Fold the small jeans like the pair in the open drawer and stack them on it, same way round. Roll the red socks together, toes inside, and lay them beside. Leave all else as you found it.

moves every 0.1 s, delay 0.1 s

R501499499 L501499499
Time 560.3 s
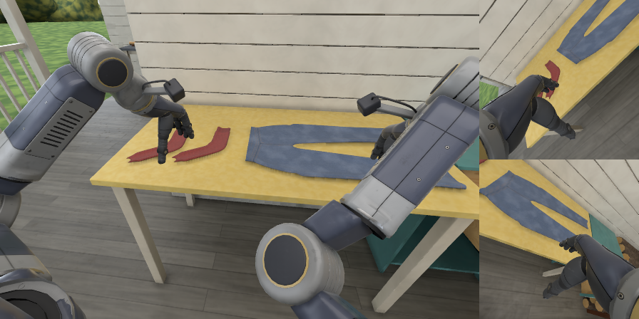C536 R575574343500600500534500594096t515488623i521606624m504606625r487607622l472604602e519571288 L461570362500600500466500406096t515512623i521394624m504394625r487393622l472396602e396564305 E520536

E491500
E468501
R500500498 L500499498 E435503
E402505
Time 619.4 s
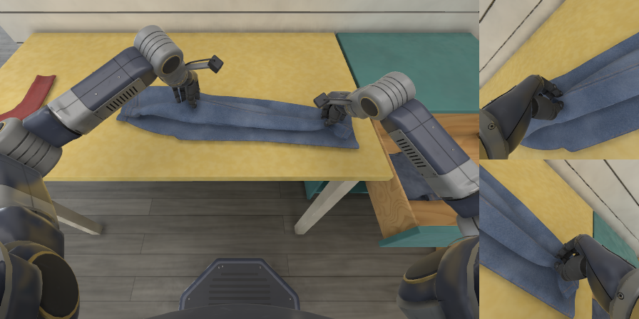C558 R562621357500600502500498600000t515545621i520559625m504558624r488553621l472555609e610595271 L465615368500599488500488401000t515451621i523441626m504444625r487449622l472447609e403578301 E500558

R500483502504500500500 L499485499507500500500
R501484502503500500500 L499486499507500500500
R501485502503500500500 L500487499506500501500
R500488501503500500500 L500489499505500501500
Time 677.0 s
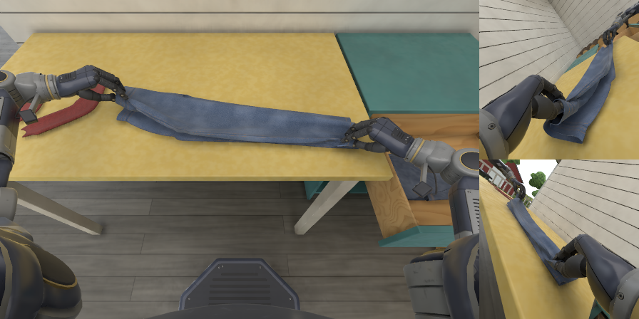C558 R573621341453577543443436551000t516546623i522554627m505550626r488547622l472549610e601612233 L413608371556579525428561468000t517450621i522442626m505448623r488450621l472448609e388587281 E500558

L493495507499502502500
R498499499 L494496505500502502500
L496497504
R499500500 L498497503500501501500
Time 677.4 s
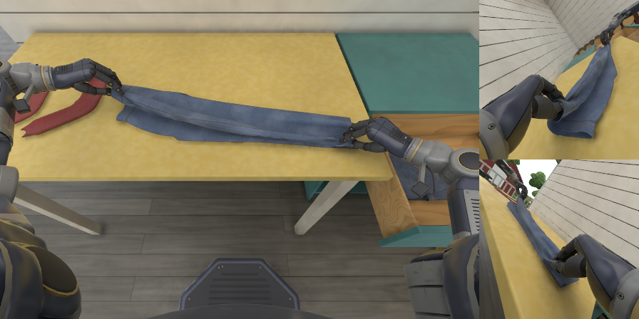C558 R572621341452577543443436551000t516546623i522554627m505550626r488547622l472549610e601612233 L411607373555581523425559470000t517450621i522442626m505448623r488450621l472448609e390583286 E500558

hold
L499499499
hold
hold
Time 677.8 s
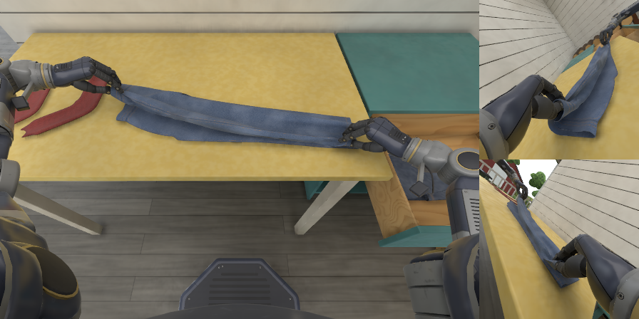C558 R572621341452577543443436551000t516546623i522554627m505550626r488547622l472549610e601612234 L410607374554581522425559470000t517450621i522442626m505448623r488450621l472448609e390581288 E500558

hold
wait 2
R501499498
hold
hold
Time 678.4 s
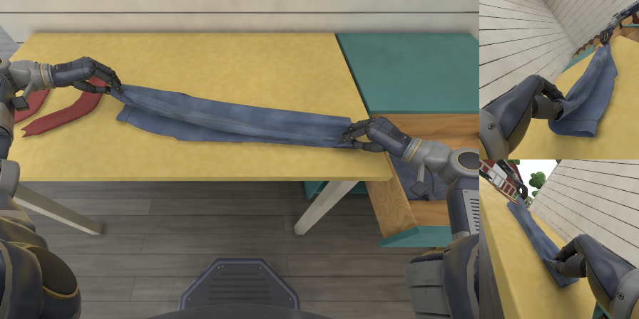C558 R572621341452577543443436551000t516546623i522554627m505550626r488547622l472549610e601612233 L410607374554581522425559470000t517450621i522442626m505448623r488450621l472448609e390581288 E500558

hold
hold
hold
L500500496
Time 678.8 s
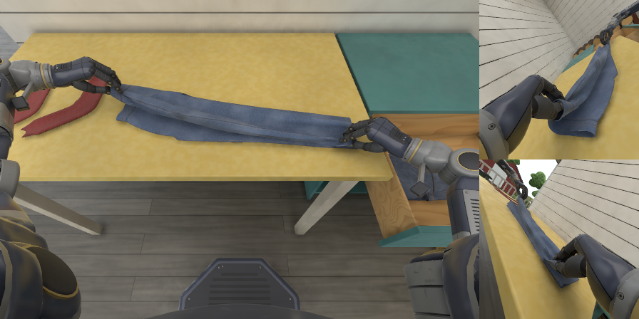C558 R572621341452577543443436551000t516546623i522554627m505550626r488547622l472549610e601612233 L410607374554581522425559470000t517450621i522442626m505448623r488450621l472448609e390581288 E500558

L499502493500499499500
L499504490
L499505488501498499500
L499507485501497499500
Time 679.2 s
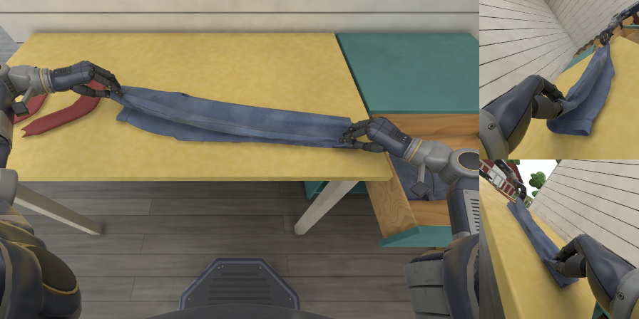C558 R572621341452577543443436551000t516546623i522554627m505550626r488547622l472549610e601612233 L410608371555580523426559469000t517450621i522442626m505448623r488450621l472448609e389584285 E500558

L499510482501497498500e493515477
L499510481501497498500e495516477
L499510482501497498500e498517478
L500511483501497498500e500516479
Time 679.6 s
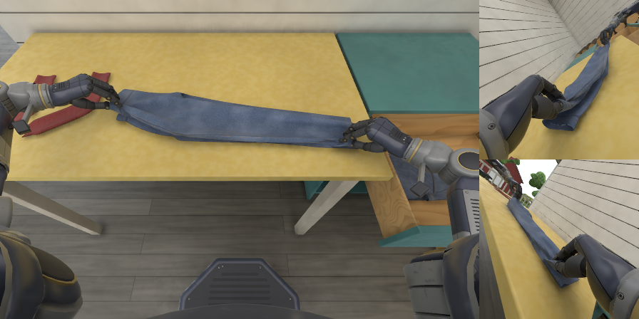C558 R572621341452577543443436551000t516546623i522554627m505550626r488547622l472549610e601612233 L410612364556579527429562466000t517450621i522442626m505448623r488450621l472448609e387591275 E500558

L500512483500496498500
L500511485500496499500
L500509488501497499500
L500507491
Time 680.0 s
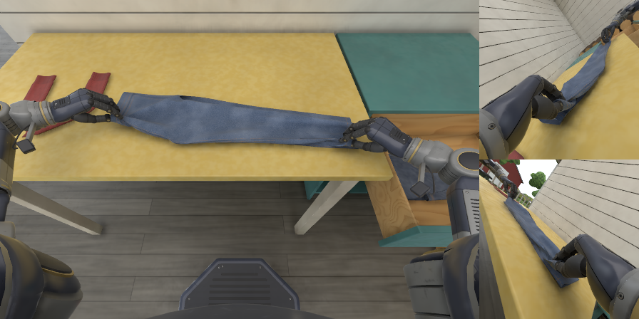C558 R572621341452577543443436551000t516546623i522554627m505550626r488547622l472549610e601612234 L410618357556577531433564463000t517450621i522442626m505448623r488450621l472448609e387599264 E500558

L500505493500499499500
hold
hold
hold
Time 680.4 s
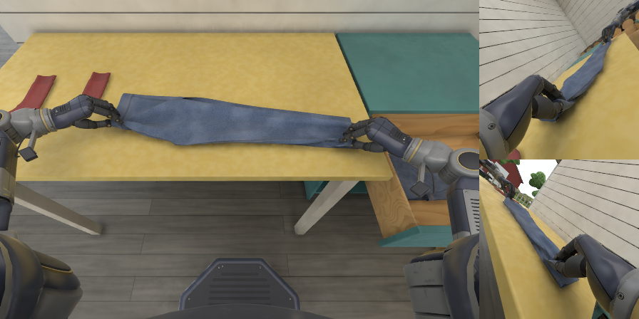C558 R572621341452577543443436551000t516546623i522554627m505550626r488547622l472549610e601612234 L409620356556577532434564462000t517450621i522442626m505448623r488450621l472448609e388601262 E500558

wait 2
R501500500 L500500501500501500500
L500500504
R501499501 L501499507501502500500
L501499508501503500500
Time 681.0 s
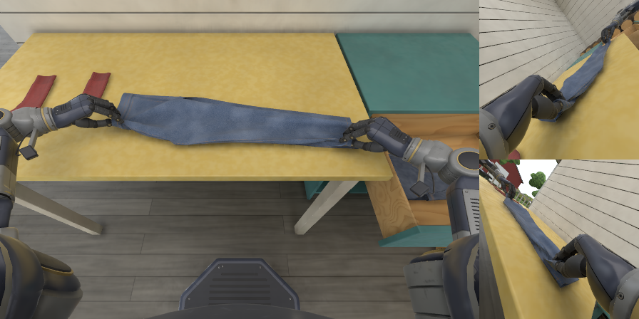C558 R572621341452577543443436551000t516546623i522554627m505550626r488547622l472549610e601612234 L410620357557576531433564463000t517450621i522442626m505448623r488450621l472448609e388600264 E500558

R501500501 L501499509500503500500
R501500501 L501499510500503500500
R500499501 L500499510500504501500
R500499501 L500499510500503501500
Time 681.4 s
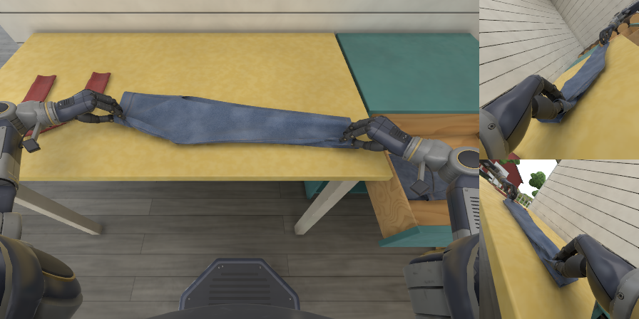C558 R573621342452577543443436551000t516546623i522554627m505550626r488547622l472549610e601612235 L410620361558576529432565466000t517450621i522442626m505448623r488450621l472448609e389597271 E500558

L501499508500502500500
R501500500 L501500504500502500500
L500499502
L500499500
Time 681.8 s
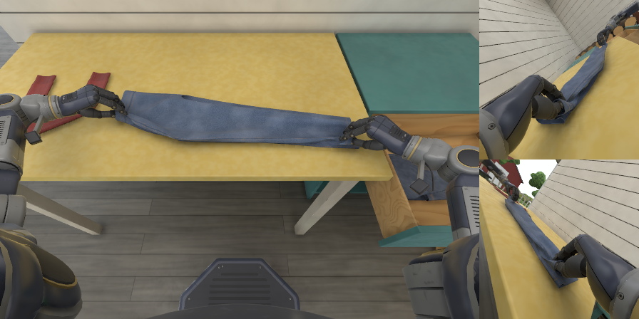C558 R573621342452577543443436551000t516546623i522554627m505550626r488547622l472549610e602611235 L410620365559577526430564469000t517450621i522442626m505448623r488450621l472448609e390593277 E500558

hold
hold
hold
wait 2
R500499499500499500500t505538475
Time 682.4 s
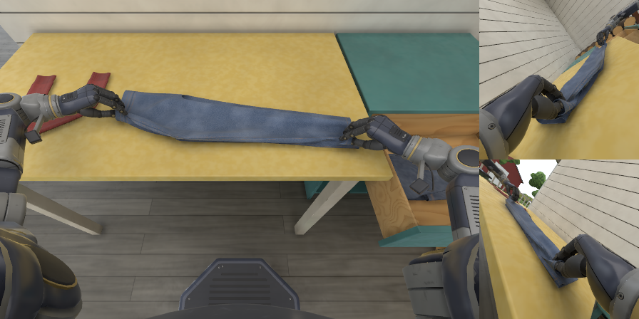C558 R573621342452577543443436551000t516546623i522554627m505550626r488547622l472549610e602611235 L410620365559577526430564469000t517450621i522442626m505448623r488450621l472448609e390593277 E500558

Rt503529483i497477489m500490494r500501500l500502500 L501500499t502479488i498520491m500504498r500498500l500498500
R501498499500498500500t501507496i498493496m499501498r500508500l501506500 Lt499498498i499509496m500498500r500494500l499494500
Rt499495500i499499498m499503499r500507500l500507500 L500500499t497513503i498500499m500494502r500491500l500492500
R500499500500498500500t499486501i499509499m499511499r500508499l499514501 L500500499t496518504i497497499m500491502r500491500l500493500
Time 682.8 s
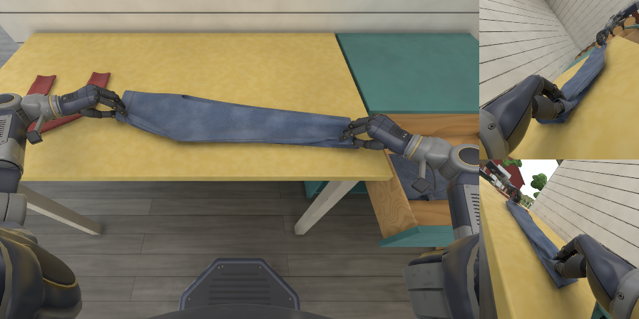C558 R573621342451577542442436550000t516546623i522555626m504552625r488552622l473552609e602611236 L410620365559577526430564469000t518452621i523442626m504447623r488446621l472445609e390593277 E500558

Rt499489502i499502499m500506500r500504500l500505500 Lt497517504i498498499r500495500l500494500
R500499499501498500500t500487501i500508499m500510500r500509500l501506499 Lt499514501i499495500m500494500r500495500l500494500
Rt500495501i500503500m500504501l500504499 L500500498t500507500i500497500m500497500l500495500
R500498499500498500500t500495500i500505500m500505500r500508500l500507500 Lt500507499i500496500m500497500r500495500l500495500
